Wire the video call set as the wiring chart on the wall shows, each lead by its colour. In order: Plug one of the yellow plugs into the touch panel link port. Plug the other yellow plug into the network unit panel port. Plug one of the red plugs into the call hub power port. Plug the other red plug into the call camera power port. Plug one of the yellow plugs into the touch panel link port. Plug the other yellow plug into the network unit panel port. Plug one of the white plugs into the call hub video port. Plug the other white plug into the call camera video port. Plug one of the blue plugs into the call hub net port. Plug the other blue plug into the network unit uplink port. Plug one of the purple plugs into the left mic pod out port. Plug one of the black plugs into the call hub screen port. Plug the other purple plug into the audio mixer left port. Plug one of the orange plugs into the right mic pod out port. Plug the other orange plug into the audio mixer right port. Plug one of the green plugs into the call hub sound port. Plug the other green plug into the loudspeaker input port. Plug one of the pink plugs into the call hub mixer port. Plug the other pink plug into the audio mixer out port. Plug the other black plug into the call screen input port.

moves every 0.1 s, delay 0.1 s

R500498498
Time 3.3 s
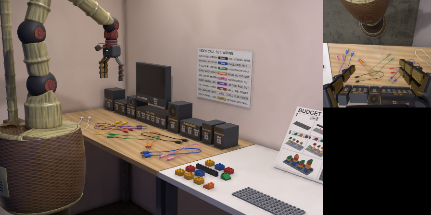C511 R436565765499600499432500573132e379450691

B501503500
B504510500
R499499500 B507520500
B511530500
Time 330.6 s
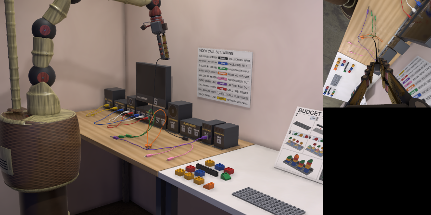C511 R502532787520598495527500596018e392456752

R497443501500499501500
R499447501500499500500
R499448500
R498448500
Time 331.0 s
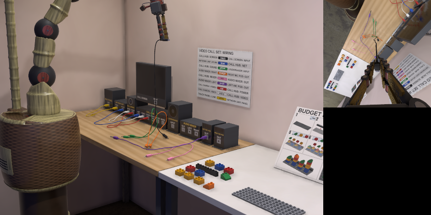C511 R502508788519598495525500597018e392454752

R498449499
R498453499
R498462500
R498473500
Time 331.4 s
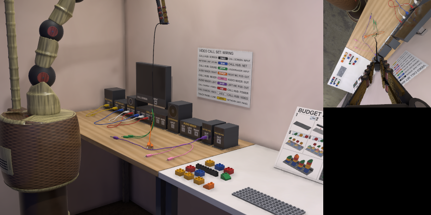C511 R501487788519598495525500597018e396455754

R499486500
hold
R498498499
hold
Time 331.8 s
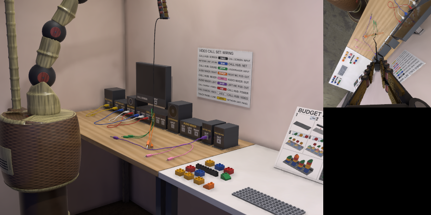C511 R502482788519598495525500597018e399456755

hold
R498499500
hold
R498499501
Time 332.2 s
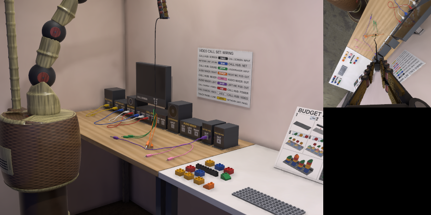C511 R501482788519598495525500597018e399456755

hold
R498499500
hold
hold
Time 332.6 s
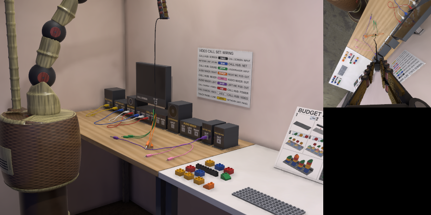C511 R501483788519598495525500597018e399456755

hold
hold
hold
hold
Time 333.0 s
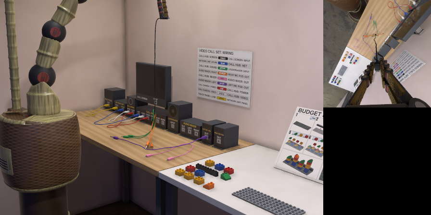C511 R501483788519598495525500597018e399456755

R494496501
R490494504
R483494508
R477497511
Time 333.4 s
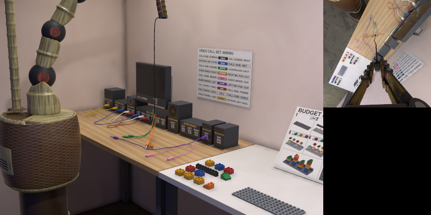C511 R499482789519598495525500597018e397455755

R474497513500499500500
R473498514
R473498515
R472499515
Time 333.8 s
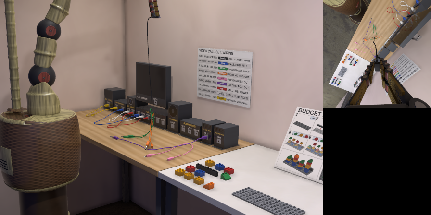C511 R488481795520598495524500597018e389452754

R466498518501499501500
R461498520
R458497521
R459498521500499501500
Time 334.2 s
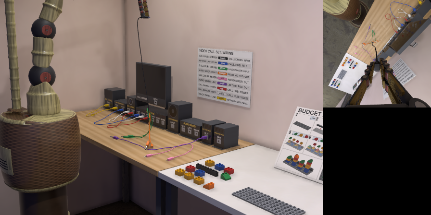C511 R473481803520598495523500597018e378449753

R465499519500498501500
R472499516
R475499513
R476499512501499501500
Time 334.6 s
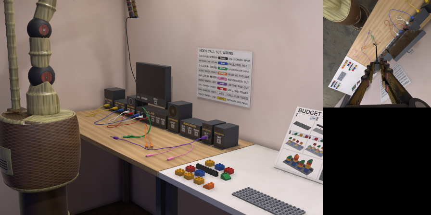C511 R459481811520598495522501598018e370447751

R476498511
R477498510
R483498508
R489499504
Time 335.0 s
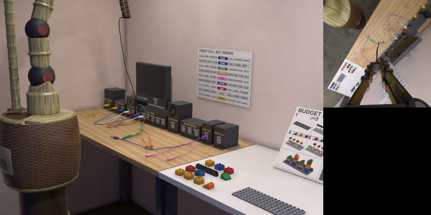C511 R449481817520598496521500598018e366447749

hold
R499499498
R500498498
hold
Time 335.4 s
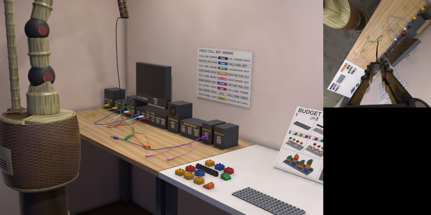C511 R447482818519598496521500598018e365447749

hold
hold
R500498497
R501498496
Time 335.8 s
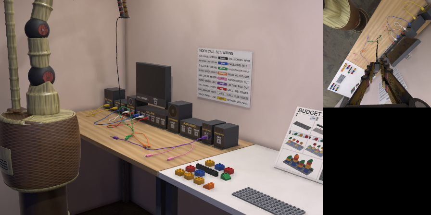C511 R447482818519598496521500598018e365447749

R501498496
hold
hold
hold
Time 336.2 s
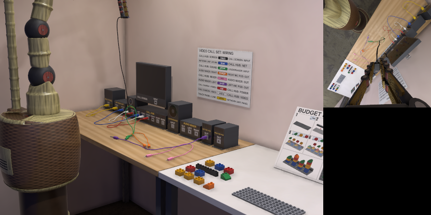C511 R447481817519598496521500598018e365447749

hold
hold
hold
hold
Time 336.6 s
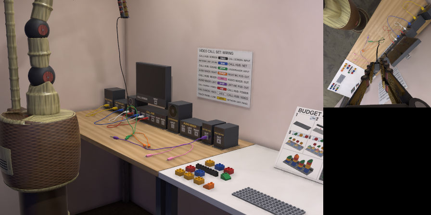C511 R447481817519598496521500598018e365447749

hold
hold
hold
hold
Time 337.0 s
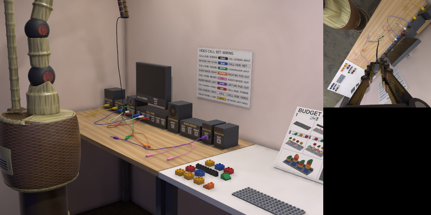C511 R447481817519598496521500598018e365447749

hold
hold
hold
hold
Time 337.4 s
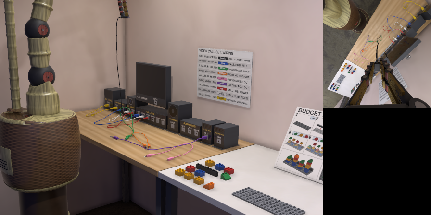C511 R447481817519598496521500598018e365447749

hold
hold
hold
hold
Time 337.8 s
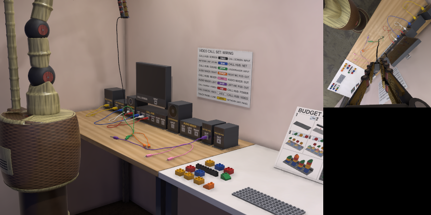C511 R447481817519598496521500598018e365447749

hold
hold
hold
R496513501
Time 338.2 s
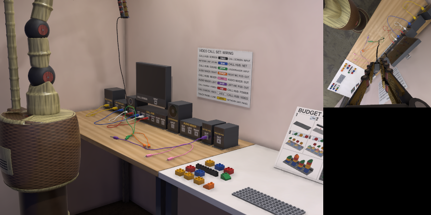C511 R447481817519598496521500598018e365447749

R491525505
R483520511
R476506516501499500500
R472499519
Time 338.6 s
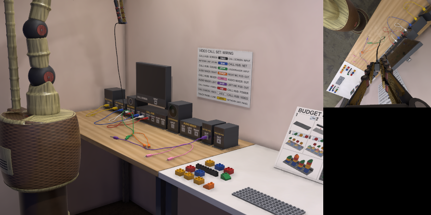C511 R440489822520598496520500598018e362447747

R471498520
R471499521
R469499522
R463498527501499501500
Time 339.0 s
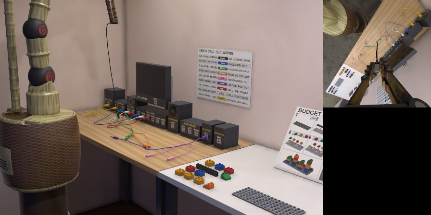C511 R429489831520598496520500598018e361447748

R456498532
R453498534
R454499533
R460499528
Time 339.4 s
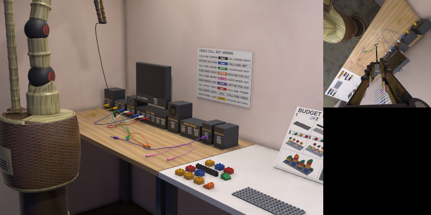C511 R410489845520598496519500598018e360447752

R467499523501499502500
R471498520
R473500519
R473510519
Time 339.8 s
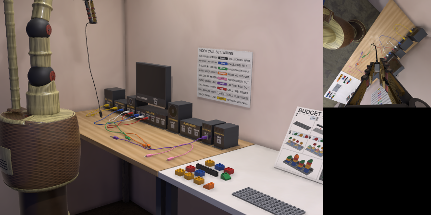C511 R395489856519598497518500598018e359448759

R474521518500499500500
R481529513
R490531506
R506530499501499501500
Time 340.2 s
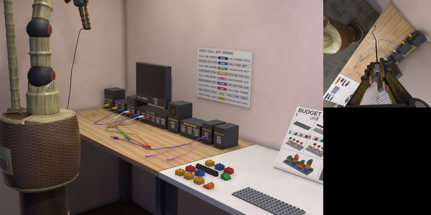C511 R385500864520598496518501598018e358449763

R521528494501498501500
R533535491501497501500
R539542490500497500500
R541547491500497499500
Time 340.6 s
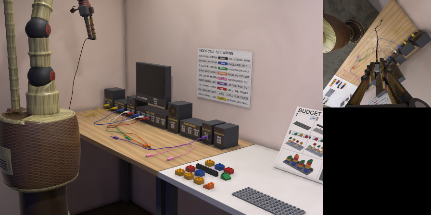C511 R395516862518598497514500599018e359450761

R541548491501496499500
R541550490501495499500
R541551489500494499500
R541553489500492499500
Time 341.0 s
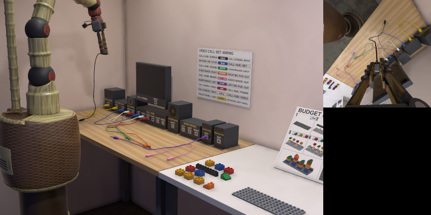C511 R413538859519598498508500600018e363452762

R540554490501490499500
R538557490501489499500
R537558491500487499500
R536561491500485499500
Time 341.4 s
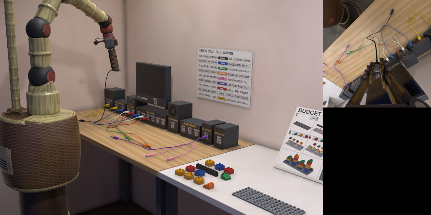C511 R431563855518598501493500600018e370456767

R535563491501483499500
R534563491501482498500
R533562491501482498500
R533563491500482499500
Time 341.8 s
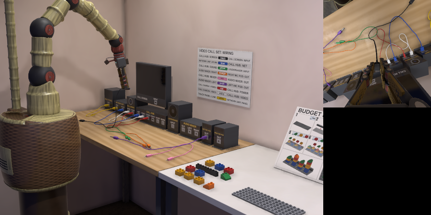C511 R446591852518598506468500595018e381463776

R534564492500482499500
R534563492501482499500
R532561494501483499500
R529555500501489499500
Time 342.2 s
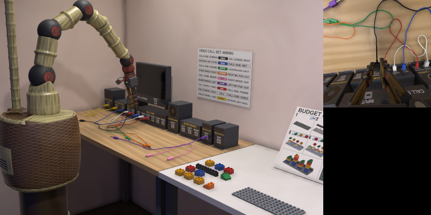C511 R461619850515598510445500583018e397476785

R526546507501494498500
R522531512
R518518512
R514507511
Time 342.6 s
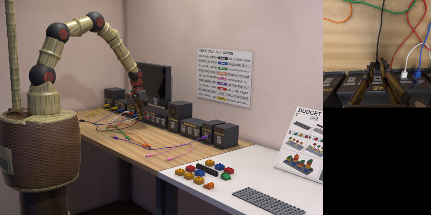C511 R471637854515598512438500578018e410491793

R511501508
R507498505
R503498501
Re501510501
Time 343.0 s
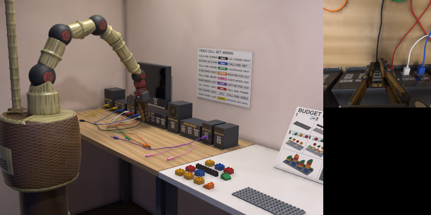C511 R475639857515598512438500578018e413495796

R500498499
hold
hold
hold
hold
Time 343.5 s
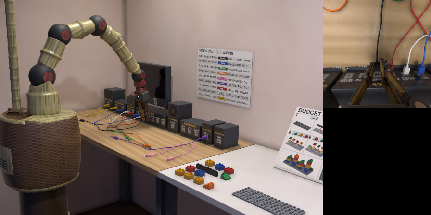C511 R476639857515598512438500578018e413496796

hold
R500497500
hold
R500498499
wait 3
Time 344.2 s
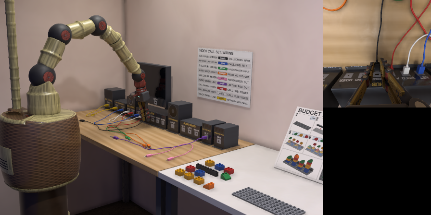C511 R476638858515598512438500578018e413496796

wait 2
R505498501
R510498503500499501500
R511498504
R507499504
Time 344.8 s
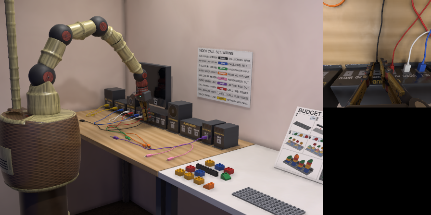C511 R478638859514598512437500578018e414497796

R504499502
hold
hold
R506499504
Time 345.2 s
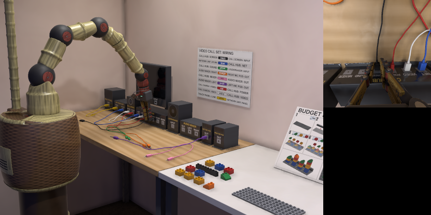C511 R479638859514598512437500578018e415498797

R509499506
hold
hold
R502499500
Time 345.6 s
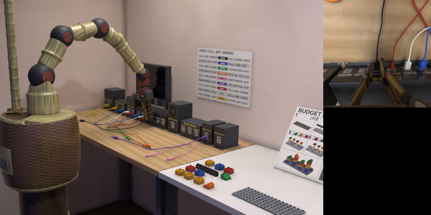C511 R480638860513598511437500578018e416500798

R499499498
R498499497
hold
hold
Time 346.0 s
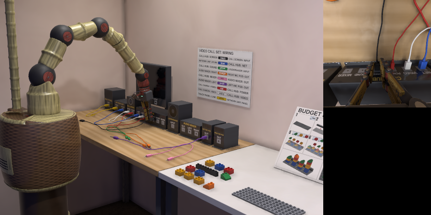C511 R480638860515598512437500578018e415499797

R499498498
R500498499500500500514
hold
hold
hold
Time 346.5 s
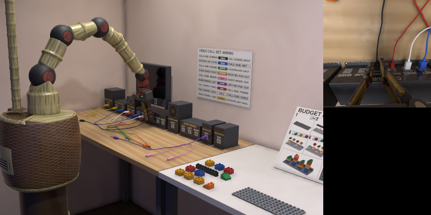C511 R480638860515598512437500578018e415498797

hold
hold
R499496498
R496484496
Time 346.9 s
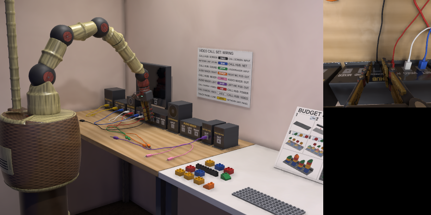C511 R480638860515598512437500578032e415498797

R493470492500499500500
R489458486500495500500
R486455478500489500500
R483462467499480500500
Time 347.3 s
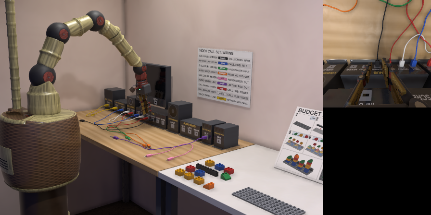C511 R476625856515598513433500574032e411490792

R478475457499472501500
R475488452499467501500
R475496449499465501500
R474500449499465501500
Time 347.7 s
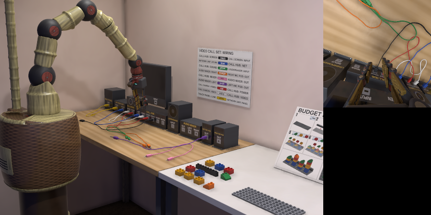C511 R467616838508598518408500540032e403477778

R474500450499465500497
R473499450499465500500
R473499449499465501500
R473500449499465501500
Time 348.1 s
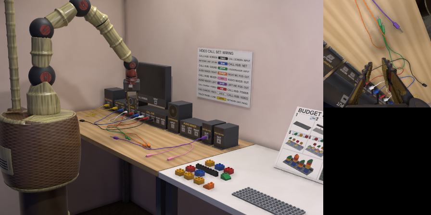C511 R456615816498598520401500488029e397471766

R474503451499465500500
R474514453498466500500
R476526456498469500500
R480534465499476501500
